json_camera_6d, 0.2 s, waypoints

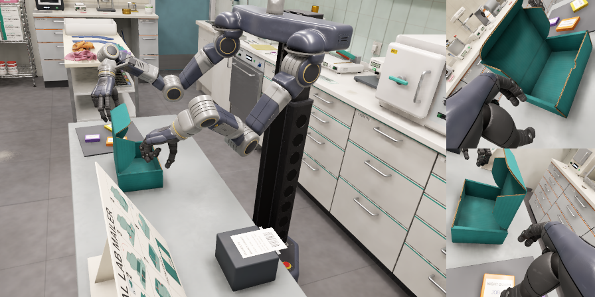R -406 -127 1341, 15 92 35, -14 37 -92, 83, tips 15 -3 125, 24 95 125, 6 96 125, -10 40 66, -22 39 59. L -191 36 1074, -20 85 49, 92 33 -20, 44, tips 15 -18 124, 24 -76 125, 6 -77 125, -10 -41 66, -22 -39 60. Base. Camera 1519, 7 -89 -46
{"right": {"position": [-0.406, -0.127, 1.341], "rotation": [0.978, -0.092, -0.187, -0.140, 0.371, -0.918], "gripper": 0.083, "thumb": [0.015, -0.003, 0.125], "index": [0.024, 0.095, 0.125], "middle": [0.006, 0.096, 0.125], "ring": [-0.010, 0.040, 0.066], "little": [-0.022, 0.039, 0.059]}, "left": {"position": [-0.191, 0.036, 1.074], "rotation": [0.332, -0.411, 0.849, 0.922, 0.333, -0.199], "gripper": 0.044, "thumb": [0.015, -0.018, 0.124], "index": [0.024, -0.076, 0.125], "middle": [0.006, -0.077, 0.125], "ring": [-0.010, -0.041, 0.066], "little": [-0.022, -0.039, 0.060]}, "base": [0.000, 0.000, 0.000]}

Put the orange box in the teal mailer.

{"right": {"position": [-0.407, -0.127, 1.347], "rotation": [0.997, -0.064, -0.044, -0.014, 0.406, -0.914], "gripper": 0.083, "thumb": [0.015, -0.002, 0.125], "index": [0.024, 0.095, 0.125], "middle": [0.006, 0.095, 0.125], "ring": [-0.010, 0.040, 0.066], "little": [-0.021, 0.039, 0.058]}, "left": {"position": [-0.183, 0.043, 1.042], "rotation": [0.428, -0.389, 0.816, 0.877, 0.396, -0.272], "gripper": 0.044, "thumb": [0.015, -0.017, 0.124], "index": [0.024, -0.076, 0.125], "middle": [0.006, -0.077, 0.125], "ring": [-0.010, -0.041, 0.066], "little": [-0.021, -0.039, 0.060]}, "base": [0.000, 0.000, 0.000]}
